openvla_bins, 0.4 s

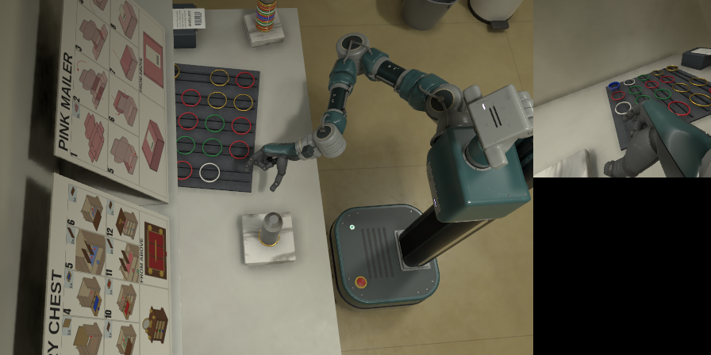R -18 0 1529, -48 79 38, -80 -57 17, 51, tips 15 1 125, 14 92 126, 6 44 74, -10 41 64, -22 39 59. Base. Camera 1514, 8 -36 -93

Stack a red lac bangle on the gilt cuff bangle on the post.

104 80 146 129 153 182 136 128 128 128 128 128 128 128 128 128 128 127 128 128 128 128 128 128 128
